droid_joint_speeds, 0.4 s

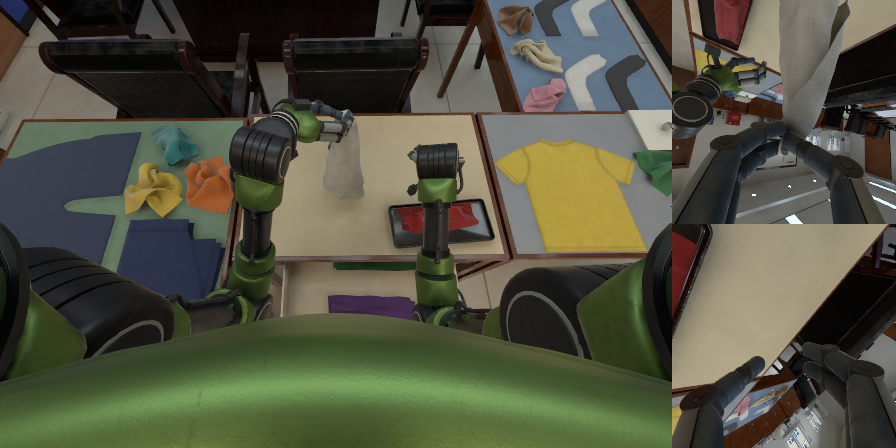R joints -3 -4 125 -26 -104 -42, 536 -247 978, 73 4 -68, 47 69 55, 40, tips 0 -29 145, 12 28 147, -12 28 146. L joints -23 2 144 -9 -78 -101, 503 -15 1186, 48 -75 -46, 83 56 -3, 0, tips 0 6 142, 12 -6 145, -12 -7 145. Torso joints 659. Base. Head 0 69. Camera 89 0 1638, 36 0 -93, 0 -100 0

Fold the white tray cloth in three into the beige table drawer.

[-0.07, 0.01, -0.01, -0.24, 0.00, -0.30, 0.69, 0.000, 0.000, 0.000, 0.000, 0.000, 0.000, 0.000, 0.000, 0.000, -0.17, -0.06, 0.02, -0.29, -0.01, 0.18, 1.00, 0.000, 0.000, 0.000, 0.000, 0.000, 0.000, 0.000, 0.003, -0.001, 0.000, 0.000, 0.000, 0.000, 0.00, 0.00]
